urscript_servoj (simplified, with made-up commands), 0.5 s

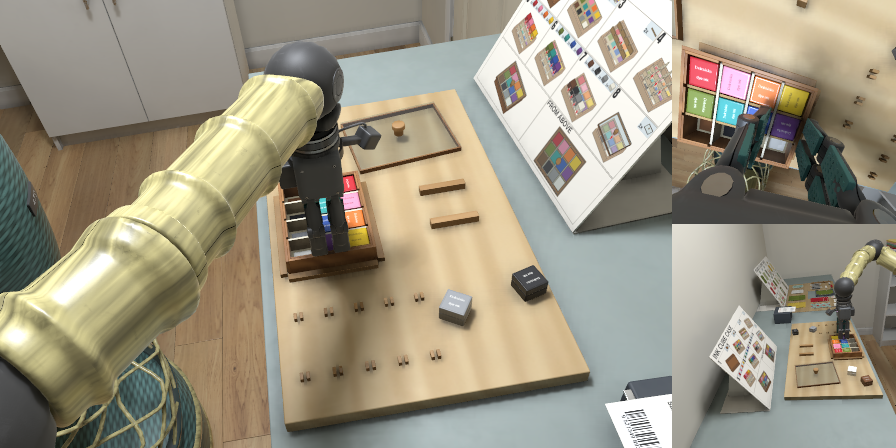R joints 135 56 53 120 111 81 64, 611 -272 79, 0 0 -100, -17 -99 0, 45. Torso joints 443. Camera 499 -866 691, 15 69 -71, 95 -30 -10
servoj([2.3560, 0.9842, 0.9214, 2.1024, 1.9414, 1.4073, 1.1222])
rq_move(153)
set_torso([0.443])

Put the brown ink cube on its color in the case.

servoj([2.3325, 0.8156, 1.0038, 2.0786, 2.0246, 1.3690, 1.1720])
rq_move(149)
